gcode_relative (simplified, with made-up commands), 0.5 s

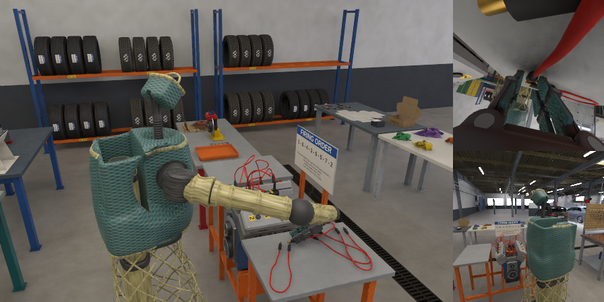R 687 -257 35, -81 22 -54, -26 -96 -1, 28. Base. Camera -282 -1453 1128, 39 84 -37, 90 -43 -1

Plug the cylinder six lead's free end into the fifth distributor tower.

G91 G1 X0.3 Y0.2 Z-1.0 A0.2 B0.0 C0.1 S0.3
